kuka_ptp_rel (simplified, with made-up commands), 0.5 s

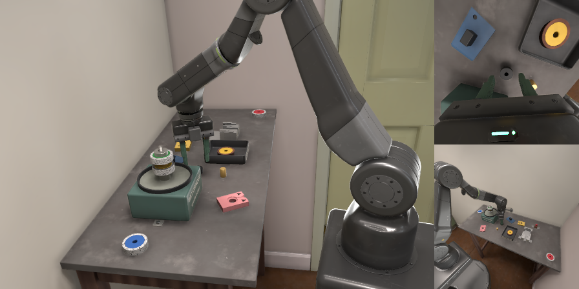R joints 8 39 84 0 57 47, 553 -136 952, -1 0 -100, -82 -57 1, 52. Torso joints 468. Base. Camera 118 685 1447, 36 -82 -44, -93 -37 -7

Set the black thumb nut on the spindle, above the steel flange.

PTP_REL {A1 -0.06, A2 2.93, A3 1.35, A4 -0.01, A5 -4.29, A6 -0.41}
GRIP(48.3)
